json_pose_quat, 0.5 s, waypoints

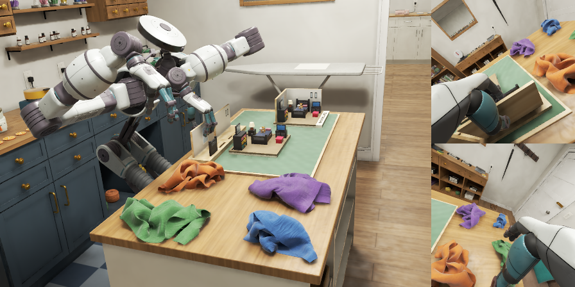R 525 -605 299, 1 1 -100, 93 -36 1, 119, tips 21 -14 152, 30 130 154, 6 130 155. L 472 -242 111, 1 -1 -100, -100 -6 -1, 20, tips 21 -38 153, 33 -78 154, 9 -78 154. Base. Camera 1311 -1731 670, -44 83 -34, 90 44 -7
{"right": {"position": [0.525, -0.605, 0.299], "rotation": [0.000, 0.824, 0.567, 0.005], "gripper": 0.119, "thumb": [0.021, -0.014, 0.152], "index": [0.030, 0.130, 0.154], "middle": [0.006, 0.130, 0.155]}, "left": {"position": [0.472, -0.242, 0.111], "rotation": [0.001, 0.727, -0.686, 0.005], "gripper": 0.020, "thumb": [0.021, -0.038, 0.153], "index": [0.033, -0.078, 0.154], "middle": [0.009, -0.078, 0.154]}, "base": [0.000, 0.000, 0.000]}

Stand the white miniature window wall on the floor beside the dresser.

{"right": {"position": [0.523, -0.605, 0.300], "rotation": [0.000, 0.824, 0.566, 0.006]}, "left": {"position": [0.471, -0.241, 0.108], "rotation": [0.001, 0.727, -0.687, 0.006], "thumb": [0.022, -0.038, 0.153], "middle": [0.009, -0.079, 0.154]}}
